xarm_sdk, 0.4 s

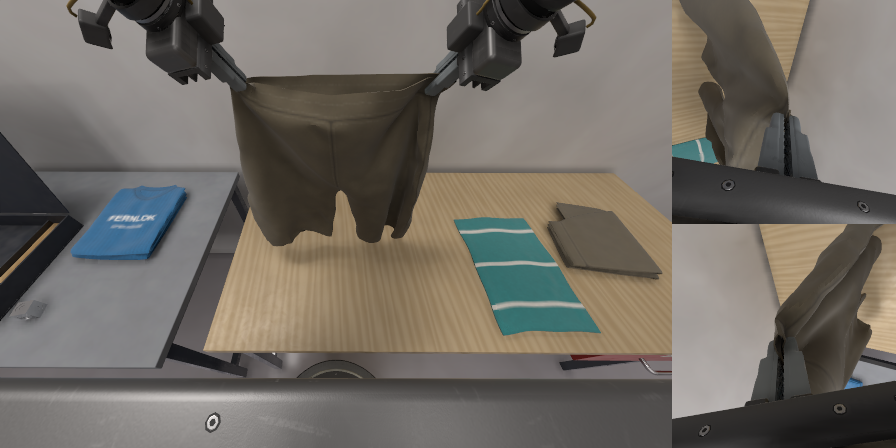R 538 -162 1347, 55 27 -79, -82 0 -57, 3. L 532 161 1356, 55 -26 -79, 82 0 57, 3. Base. Head 0 52. Camera 126 0 1497, 62 0 -79, 0 -100 0
right.set_servo_cartesian([537.9, -162.3, 1347.2, -144.0, 12.4, -80.8])
right.set_gripper_position(25)
left.set_servo_cartesian([531.9, 161.2, 1356.4, 144.2, 12.2, 81.6])
left.set_gripper_position(26)
base.move(0.0, 0.0, 0.0)
head.move(0.1, 52.0)

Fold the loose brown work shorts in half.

right.set_servo_cartesian([574.3, -163.1, 1344.6, -140.9, 11.9, -80.1])
right.set_gripper_position(0)
left.set_servo_cartesian([567.1, 162.9, 1353.5, 141.0, 11.3, 80.9])
left.set_gripper_position(16)
